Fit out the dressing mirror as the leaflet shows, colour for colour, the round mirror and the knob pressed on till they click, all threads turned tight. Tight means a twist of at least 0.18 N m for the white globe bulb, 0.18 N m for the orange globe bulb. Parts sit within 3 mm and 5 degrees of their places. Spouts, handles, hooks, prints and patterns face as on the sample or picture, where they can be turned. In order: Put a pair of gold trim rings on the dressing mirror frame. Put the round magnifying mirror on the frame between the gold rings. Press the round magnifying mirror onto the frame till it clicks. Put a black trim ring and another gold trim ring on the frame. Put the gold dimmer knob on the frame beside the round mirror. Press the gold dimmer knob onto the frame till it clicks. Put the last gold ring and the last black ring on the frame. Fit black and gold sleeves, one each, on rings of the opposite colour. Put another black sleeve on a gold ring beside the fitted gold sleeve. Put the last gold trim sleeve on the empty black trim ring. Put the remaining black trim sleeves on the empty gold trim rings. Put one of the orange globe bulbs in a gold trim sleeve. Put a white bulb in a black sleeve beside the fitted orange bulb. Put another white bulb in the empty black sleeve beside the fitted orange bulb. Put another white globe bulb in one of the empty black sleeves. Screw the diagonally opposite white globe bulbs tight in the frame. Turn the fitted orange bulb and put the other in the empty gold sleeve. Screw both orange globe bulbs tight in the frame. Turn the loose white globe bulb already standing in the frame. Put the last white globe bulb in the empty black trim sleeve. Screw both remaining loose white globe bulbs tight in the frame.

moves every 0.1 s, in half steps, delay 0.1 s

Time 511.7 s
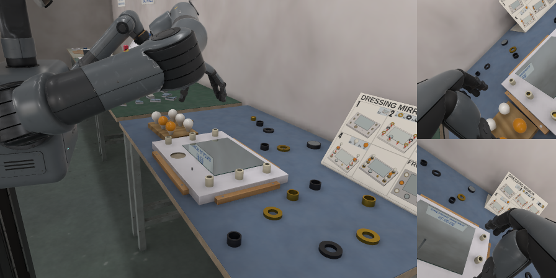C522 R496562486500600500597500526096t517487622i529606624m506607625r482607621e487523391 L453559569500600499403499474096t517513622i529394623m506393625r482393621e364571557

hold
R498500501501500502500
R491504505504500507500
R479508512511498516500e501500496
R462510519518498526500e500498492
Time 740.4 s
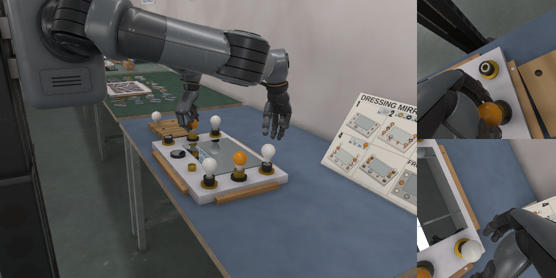C522 R552590484481591463556541572068t517504623i527589624m506589624r487540566e517523400 L486606555538591517574459554035t520483624i526431625m506431625r487458557e409518573

L500502508502586501500t494479496i499513497m500510496r500499499e510492499
L502502506501566502500t490481496
L501502504501538502500t486482496i499514497
R500502500 L501502498501516502500
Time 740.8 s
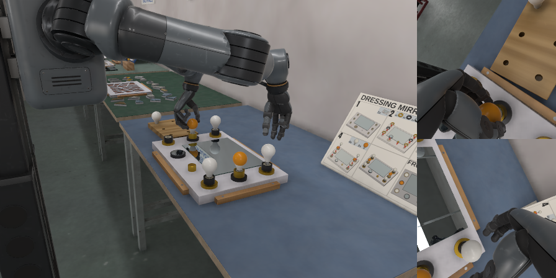C522 R552590484481591463556541572068t517504623i527589624m506589624r487540566e517523400 L486606556541591495591459507032t527480623i525432625m506431625r486457556e410517573

L503502495t485483496i499511497m500512496
hold
Lt486483495m500512495
hold
R501500498
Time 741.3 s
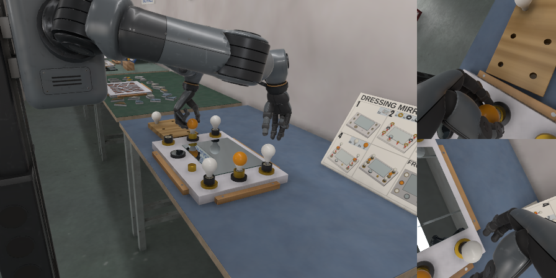C522 R552590484481591463556541572068t517504623i527589624m506589624r487540566e517523400 L486606557541591494591459505031t523480623i525434625m506430625r486457556e410517573

hold
R501500496
Lt486483496i500508498
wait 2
R499520498t500507500i499494500m500495500 Lt494492499i500504499m500507498
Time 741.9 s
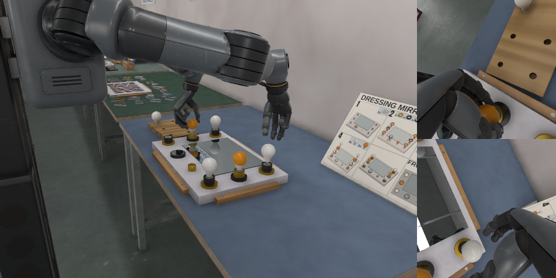C522 R552590484481591463556541572068t517504623i527589624m506589624r487540566e517523400 L486606557541591494591459505032t523480623i525434625m506430625r486457556e410517573

R499542496 L501500489t501500500i500501500m500501500
R499550496t500506500i499495500m500495500 Lt500501500i500499500m500499500
R499548498t500505500i499495500m500495500 L501498489500504500500t499501500i500499500m500498500
R499540496t500505500i500495500m500495500 L502498491t498502500i500498500m500498500
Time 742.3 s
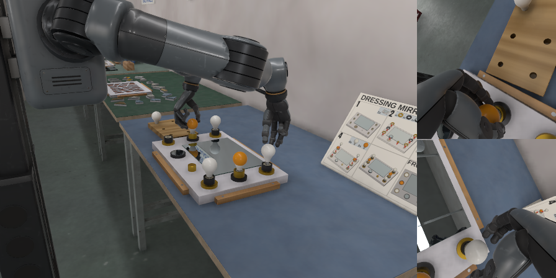C522 R552598484481591463556541572056t517511623i527583625m506583624r487540566e516528401 L486606557541591493591459504035t525482623i525432625m506428625r486457556e410517573

R499524498i500495500m500495500 Lt498503500i500498500m500498500
R499512498t500504500i500495500m500496500 L498496494t495509500i501488499m500491499r500501504
Rt500504500i500495500m500496500 L498492494t494515500i502480499m500486499r500503506
Rt500504500i500495500m500496500 L498476499t495512500i502482499m500487499r500503507
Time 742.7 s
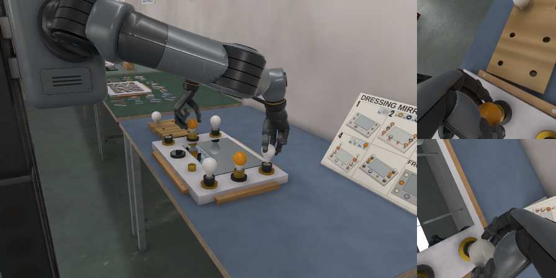C522 R551604483481591463556541572044t517516623i526576625m506577624r487540566e515530401 L486605556541591493591459502049t521488623i526423625m506422625r487458558e410516573

R501498502500504500500t500498500i500495500m500496500 L495462505501496502500t497505500i501492500m500493500r500501506
R502498501500522500500i500501500m500496500 L480456524502484506500t498499500r500500504
R501500498499544498500i500501500m500496500 L463462544501470510500i500502500r500499503
R503500495499568498500m500496500e497504497 L449476562499458513500i500501500
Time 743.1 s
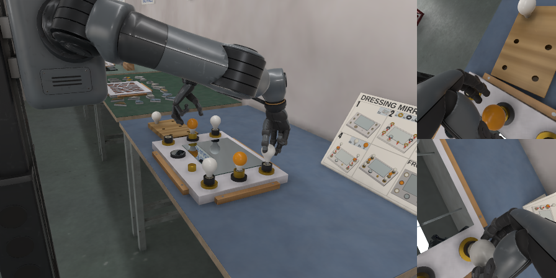C522 R552603483477591465564541565042t517515623i526574625m506572624r487540566e515530401 L483597559539592497592462510068t517495623i527410624m506412624r487460565e405511574

R502500493502584499500m500496500 L440494573500452515500r500500501
R504500491500590500500m500496500 L437504578498450515500
R502500491500594500500t500504500i500498500m500499500 L435506579496450516500
R500500492499596498500t501512499i500495499m500497499r500500498e496510509 L436506581496450516500
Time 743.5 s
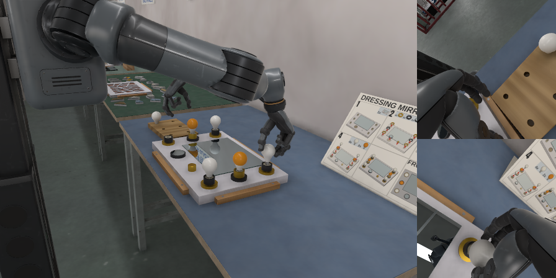C522 R552603483461591486590541514040t517515623i526574625m506569624r487540566e514533402 L469596576528596508586472543067t517495623i527411624m506412624r487460567e397508574

R497500490499594498500t501519497i499491498m500494497r500500497e496510507 L436506581496450516500
R496500493500592500500t502520496i499492498m500492497r500500497e495514512 L436506583494450514500
R498500492498592501500t502520496i499490498m500490497r500500497e494516514 L436508581491450513500
R496500493498594501500r500500497e491520513 L441510577491452513500
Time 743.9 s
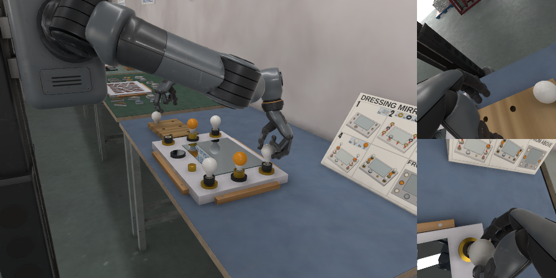C522 R551603482461591515577541452035t516518623i526572624m506568624r487540563e513536404 L454597594513598511565483574067t517495623i527411624m506412624r487460567e394508574

R496500493499594498500t503520496r500500497e494518514 L444512572491456511500
R494500493499594498500r500500497 L456516556494464508500
R493500496498590501500 L471518535495476505500
R495500495498576501500r500501498 L486512516499488502500
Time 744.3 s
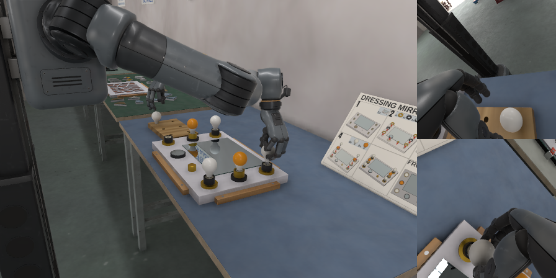C522 R550604482480591537527541413035t516518623i526571624m506567624r487540559e511541407 L443600608504600507541492591067t517495623i527411624m506412624r487460567e396513574

R497500497500556500500
R499500496500532500500
Rr500501499 L499498498500500500500
hold
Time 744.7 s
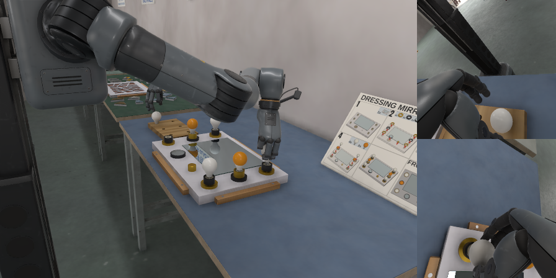C522 R550604482494591541495541409035t516518623i526571624m506567624r487541558e510543408 L442601609503600507538493592067t517495623i527411624m506412624r487460567e396513574

hold
R501500496
hold
L501498496
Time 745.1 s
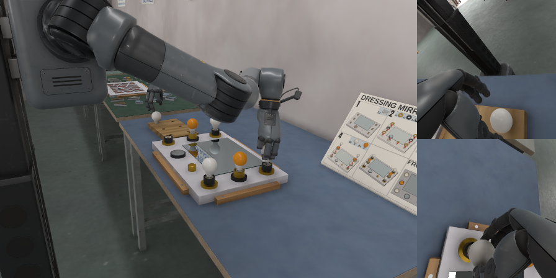C522 R550604482494591541495541409035t516518623i526571624m506567624r487542557e510543408 L442602609503600506537493592067t517495623i527411624m506412624r487460567e396513574

L503498495
L501498496
hold
hold
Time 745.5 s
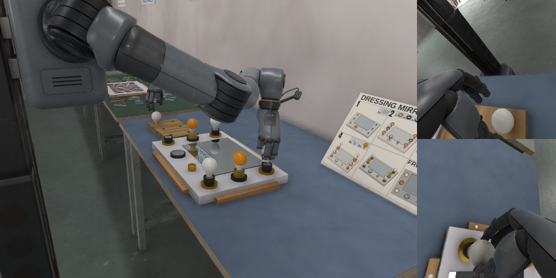C522 R550604482494591541495541409035t516518623i526571624m506567624r487542557e510543408 L442601609503600506538493592067t517495623i527411624m506412624r487460567e396513574

R503500497t504518497i499493499m500493498r500501499 L500516500t500497500i500503500m500502500
Rt502508499i500497499m500497499 L500536500t500494500i499506500m500505500e518514499
R505500496t500499500i500501500m500500499r500499500 L499546498i499506500m500505500
R506502498m500501500r500499501 L500542500t500495500i499506500m500505500
